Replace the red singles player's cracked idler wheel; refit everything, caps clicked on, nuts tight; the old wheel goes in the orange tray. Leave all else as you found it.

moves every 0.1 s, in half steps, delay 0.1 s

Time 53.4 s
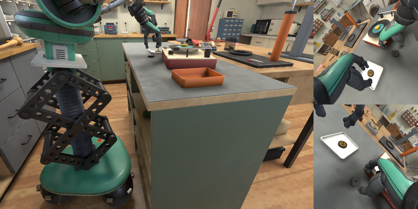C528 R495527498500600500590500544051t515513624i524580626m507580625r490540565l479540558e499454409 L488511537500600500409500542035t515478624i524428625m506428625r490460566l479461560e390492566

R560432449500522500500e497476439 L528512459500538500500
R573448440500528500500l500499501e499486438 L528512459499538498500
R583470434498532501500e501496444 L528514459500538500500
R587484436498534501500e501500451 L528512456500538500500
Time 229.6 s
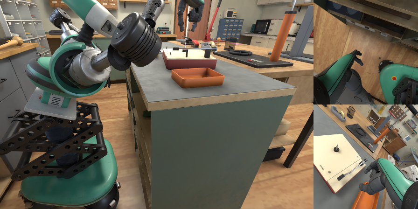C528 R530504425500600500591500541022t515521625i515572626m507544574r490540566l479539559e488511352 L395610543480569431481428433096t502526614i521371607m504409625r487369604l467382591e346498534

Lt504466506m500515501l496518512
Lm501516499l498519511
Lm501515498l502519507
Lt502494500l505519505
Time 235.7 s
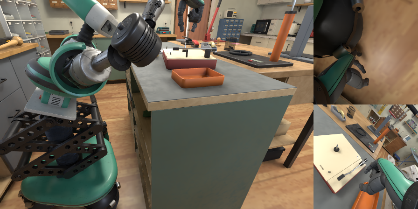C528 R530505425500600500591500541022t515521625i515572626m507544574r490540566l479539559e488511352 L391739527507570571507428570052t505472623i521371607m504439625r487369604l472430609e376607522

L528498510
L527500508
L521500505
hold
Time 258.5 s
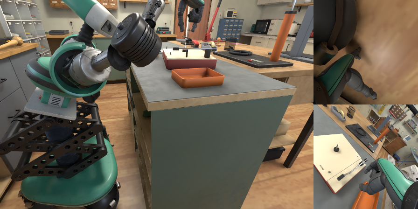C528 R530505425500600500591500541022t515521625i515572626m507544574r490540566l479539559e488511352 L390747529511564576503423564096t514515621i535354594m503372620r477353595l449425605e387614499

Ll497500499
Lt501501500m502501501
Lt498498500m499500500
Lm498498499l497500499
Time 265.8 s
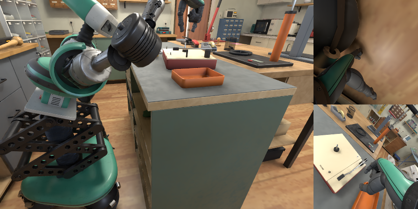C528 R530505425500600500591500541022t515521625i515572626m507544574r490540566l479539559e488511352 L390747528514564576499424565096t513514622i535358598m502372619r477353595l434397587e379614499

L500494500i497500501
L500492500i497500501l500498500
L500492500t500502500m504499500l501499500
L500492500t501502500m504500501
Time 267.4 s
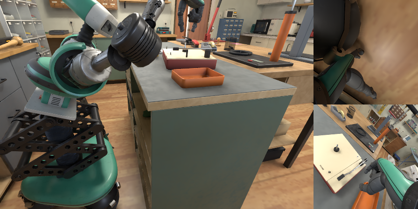C528 R530505425500600500591500541022t515521625i515572626m507544574r490540566l479539559e488511352 L390742528515563576499423564096t514513623i533357598m504368618r477353595l437393587e368611503

Lt499501499
hold
Lt500501500l501500500
Lt501493502l507501504
L500496500
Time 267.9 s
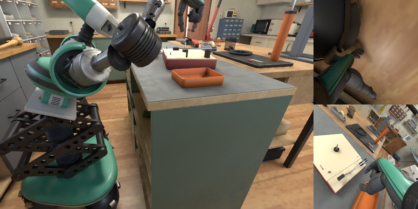C528 R530505425500600500591500541022t515521625i515572626m507544574r490540566l479539559e488511352 L390742528515563576499423564096t513514622i533357598m504368618r477353595l438392587e368611503

L500494500l506501504
Lt500499500l506501504
Ll506502504
Ll506503504
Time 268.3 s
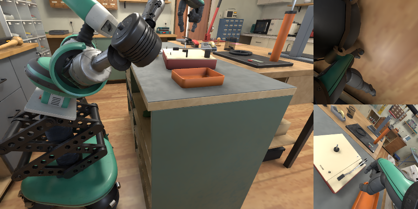C528 R530505425500600500591500541022t515521625i515572626m507544574r490540566l479539559e488511352 L390742528515563576499423564096t514507624i533357598m504368618r477353595l446393592e367611504

Ll506504504
Lt500499500i492501501m500507503l505501503
Li493500500m500508503l505501503
Li496499499m500507503l505502503
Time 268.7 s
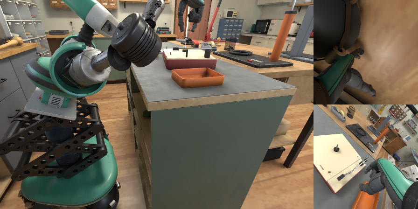C528 R530505425500600500591500541022t515521625i515572626m507544574r490540566l479539559e488511352 L390742528515563576499423564096t514508623i531358598m504370619r477353595l454396597e367611503

Ll504507504
Lt501501500l503509504
Lt502501500l502508503
Ll501507503
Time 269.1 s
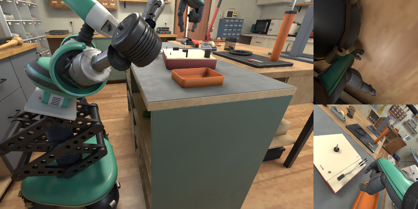C528 R530505425500600500591500541022t515521625i515572626m507544574r490540566l479539559e488511352 L390742528515563576499423564096t514507624i527357597m504377622r477353595l460404602e367611503

Lt500499500l501506503
L500498500l501506502
Lt500499500l502506502
Lt502500500l502506502
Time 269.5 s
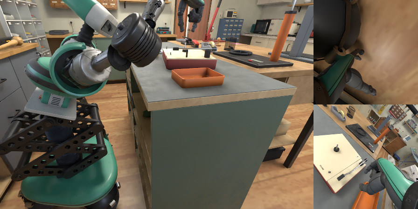C528 R530505425500600500591500541022t515521625i515572626m507544574r490540566l479539559e488511352 L390742528515563576499423564096t515507624i527357597m504377622r477353595l461411605e367611504

Ll502506502
Ll501506502
Ll501507501
L500494500l502507501
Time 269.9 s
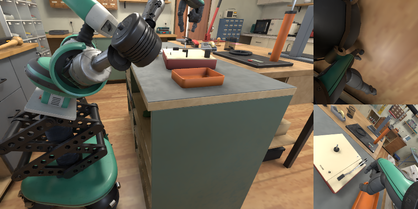C528 R530505425500600500591500541022t515521625i515572626m507544574r490540566l479539559e488511352 L390742528515563576499423564096t517507624i527357597m504377622r477353595l463418608e367611504

L500488500l501507501
L500490500l501506501
Lt499501500l501506501
Ll500505500
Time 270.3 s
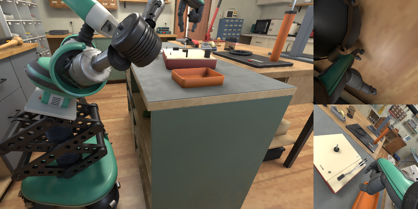C528 R530505425500600500591500541022t515521625i515572626m507544574r490540566l479539559e488511352 L390740528515563576499423564096t517507624i527357597m504377622r477353595l464428609e364610505

L500498500t498501500l499503500
Lt498500500
Ll498501500
Lt515491502i506511510m501486494r501514513l495486499
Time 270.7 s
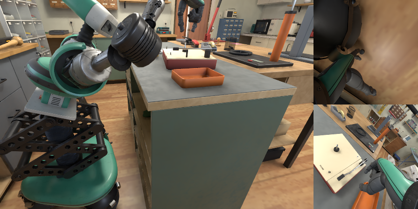C528 R530505425500600500591500541022t515521625i515572626m507544574r490540566l479539559e488511352 L390740528515563576499423564096t515508624i527357597m504377622r477353595l464432609e364609505

Lt546463496i507505505m502479489r501507508l487454483
Lt557433478i506498497m501477484r500499498l489450477
Lt539421463i503490489m501482484r499489487l494468480
Lt514441466m500487487l500488489
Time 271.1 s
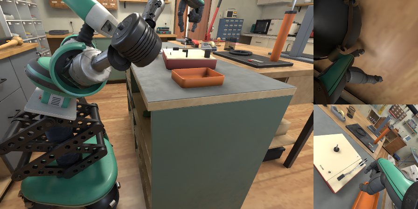C528 R530505425500600500591500541022t515521625i515572626m507544574r490540566l479539559e488511352 L390740528515563576499423564096t560474620i533361602m506356611r479363606l451391597e364609505

Lt497470482m500492492l501495494
Lt494488494l500496495
Lt494495498r499496495l499497496
Ll499497496
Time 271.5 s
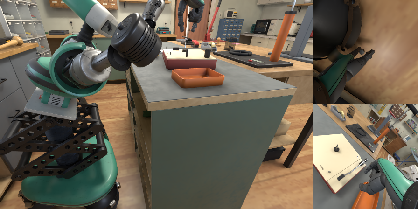C528 R530505425500600500591500541022t515521625i515572626m507544574r490540566l479539559e488511352 L390740528515563576499423564052t573416588i534354593m506343598r478356598l452379586e364609505

Lm499502503l507498499
Lm498510511l510507509
Lm498511512r500499499l510503506
Lm499510510l506503504
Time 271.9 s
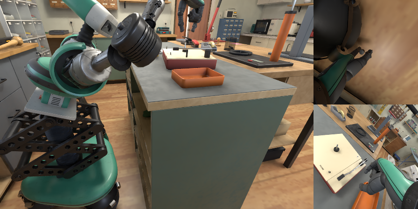C528 R530505425500600500591500541022t515521625i515572626m507544574r490540566l479539559e488511352 L390740528515563576499423564047t569413586i534354593m505347603r477352594l458379587e364609505

Lm500508507l501510508
Ll499510508
Lm500504503l499510507
Lm500503502l501511506
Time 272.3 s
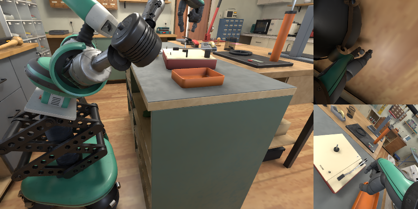C528 R530505425500600500591500541022t515521625i515572626m507544574r490540566l479539559e488511352 L390740528515563576499423564041t569413586i534354593m504359615r477352593l462389597e364609505

Lm500503501l502511506
Lm500503501l502511505
Lm500503502l502510504
Lm500505502l502510504
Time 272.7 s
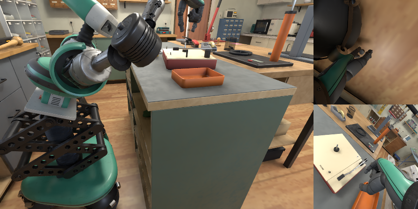C528 R530505425500600500591500541022t515521625i515572626m507544574r490540566l479539559e488511352 L390740528515563576499423564039t569413586i534354593m504364617r477352593l464404605e364609505

Ll502509503
Lm500504501l502509502
L499504503m500505502l501507501
L498506504
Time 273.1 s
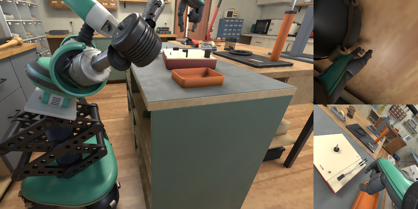C528 R530505425500600500591500541022t515521625i515572626m507544574r490540566l479539559e488511352 L390740528515563576499423564036t569413586i534354593m504369619r477352593l466415608e364609505

L498508504
L496508505
L498508504
L498508501
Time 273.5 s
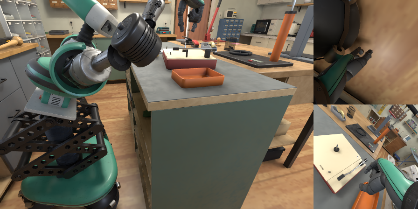C528 R530505425500600500591500541022t515521625i515572626m507544574r490540566l479539559e488511352 L390742529515563576499423564034t569413586i534354593m504373621r477352593l467418609e367610504

L500508500
L500508500
L500508500
L500508500
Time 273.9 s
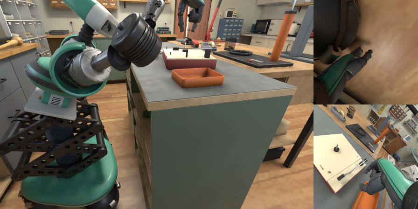C528 R530505425500600500591500541022t515521625i515572626m507544574r490540566l479539559e488511352 L390743529515563576499423564034t569413586i534354593m504373621r477352593l467419609e370612502

L500508500
L501506497
L500504500
L501504502
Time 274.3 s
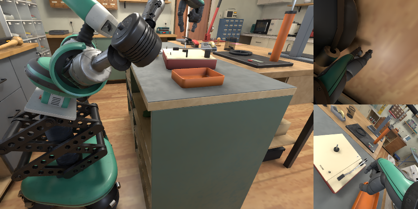C528 R530505425500600500591500541022t515521625i515572626m507544574r490540566l479539559e488511352 L390745529515563576499423564034t569413586i534354593m504373621r477352593l467419609e374613500

L502506499
hold
L499502498
hold
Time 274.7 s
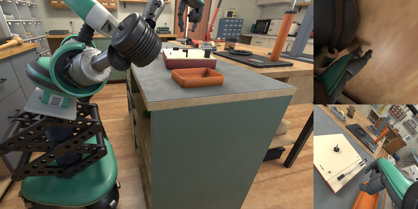C528 R530505425500600500591500541022t515521625i515572626m507544574r490540566l479539559e488511352 L390746529515563576499423564034t569413586i534354593m504373621r477352593l467419609e377613499

hold
hold
hold
Li492504506
hold
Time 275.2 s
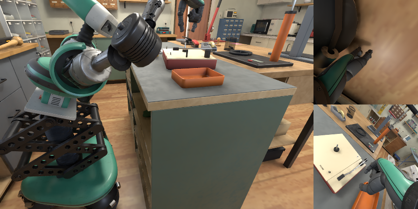C528 R530505425500600500591500541022t515521625i515572626m507544574r490540566l479539559e488511352 L390746529515563576499423564034t569413586i534354593m504373621r477352593l467419609e377613499

Li493504505
Li492502502m502499499
Li490502502m504497497
Li489505505m505495496
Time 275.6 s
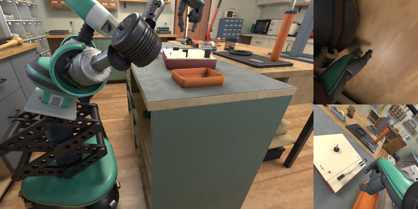C528 R530505425500600500591500541022t515521625i515572626m507544574r490540566l479539559e488511352 L390746529515563576499423564032t569413586i527356596m502376622r477352593l467419609e377613499

Li492509508m507491494
L500500500i496510510m508488493
Li499510511m509486493
L500500500500500500500i502509510
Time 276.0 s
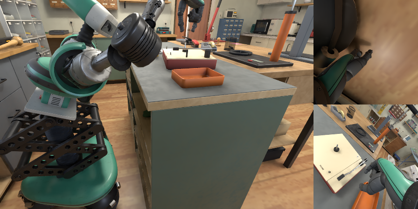C528 R530505425500600500591500541022t515521625i515572626m507544574r490540566l479539559e488511352 L390746529515564576499424564031t569413586i524356596m504379622r477352593l467419609e378613499

Li502510511
Li501510511m506486493
Li497510510m503486493
Li494506507m501486493
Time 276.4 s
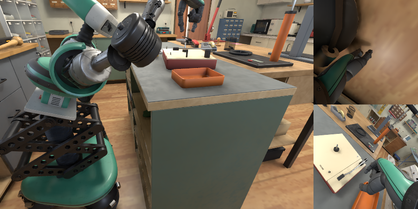C528 R530505425500600500591500541022t515521625i515572626m507544574r490540566l479539559e488511352 L390747528515565575498425566030t569413586i531359599m506378623r477352593l467419609e378613499

Li490501501m499486493
L501496502i490498497m501486492
L502494503m504488493
L503492501i492499498m508492494
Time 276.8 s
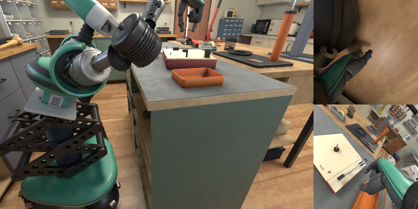C528 R530505425500600500591500541022t515521625i515572626m507544574r490540566l479539559e488511352 L390747529515565575499424565033t569413586i528358599m500370619r477352593l467419609e378614499

L500490500i492499499m510497497
L499490498i491499499m510502500
L500490500m510506502
L501492497i491501501m509506503
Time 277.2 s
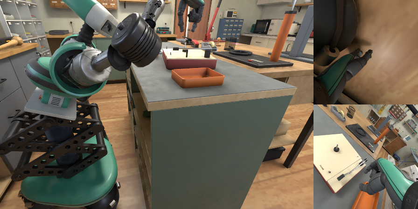C528 R530505425500600500591500541022t515521625i515572626m507544574r490540566l479539559e488511352 L390745529515564576499424565034t569413586i525355595m505372619r477352593l467419609e374613501

L500492500i495501500m504505503e484496499
L500494500i495500499m497500502
L500492500i494499498m491496500
L500492500m493495498
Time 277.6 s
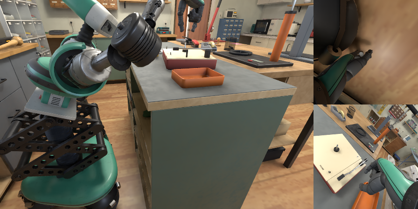C528 R530505425500600500591500541022t515521625i515572626m507544574r490540566l479539559e488511352 L390743529515564576499423564031t569413586i518357598m508377623r477352593l467419609e370612501

Lm498497498
L500496500
L500496500
hold
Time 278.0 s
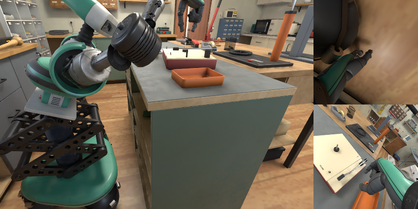C528 R530505425500600500591500541022t515521625i515572626m507544574r490540566l479539559e488511352 L390742529515564576499423564034t569413586i515355594m503373621r477352593l467419609e368611503

hold
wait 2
L501490502
L501482502
L497482502499500503500
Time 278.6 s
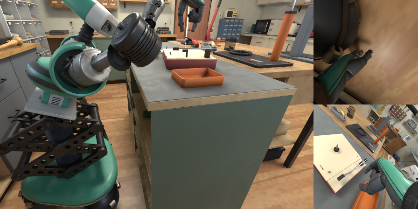C528 R530505425500600500591500541022t515521625i515572626m507544574r490540566l479539559e488511352 L390741529515563576499423564034t569413586i515355594m503373621r477352593l467419609e365610504

L499490503
L499496506501500504500
L497498507
L500498507501500504500
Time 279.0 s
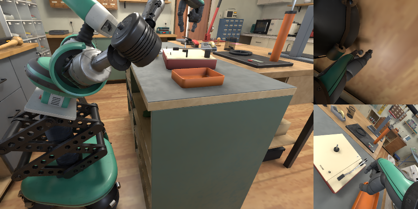C528 R530505425500600500591500541022t515521625i515572626m507544574r490540566l479539559e488511352 L390739529514564576500424564034t569413586i515355594m503373621r477352593l467419609e364609506

L499498506501500504500
L500500507501500504500
L499500506501498504500
L499498506502500503500
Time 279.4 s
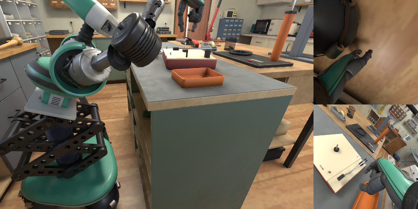C528 R530505425500600500591500541022t515521625i515572626m507544574r490540566l479539559e488511352 L389739531511564576503423564034t569413586i515355594m503373621r477352593l467419609e364609507

L498498504502500503500
L497498507501500504500
L499500506501500504500
L499500506501500504500
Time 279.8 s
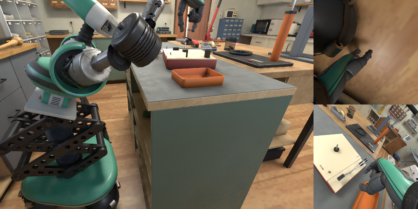C528 R530505425500600500591500541022t515521625i515572626m507544574r490540566l479539559e488511352 L389739532509564577505423563034t569413586i515355594m503373621r477352593l467419609e366609508

L501500504
L499498503501498502500
L498498501
hold
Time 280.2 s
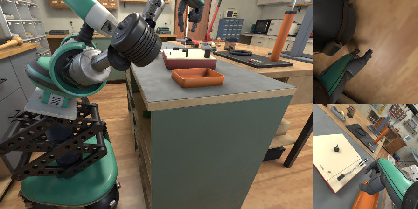C528 R530505425500600500591500541022t515521625i515572626m507544574r490540566l479539559e488511352 L389739533508563577506423563034t569413586i515355594m503373621r477352593l467419609e366609508

hold
Li518504506m503482489r501506508l488469485
Li518501502m503479487r500502503l485461477
Li514498497m502477482r500499498l487466476
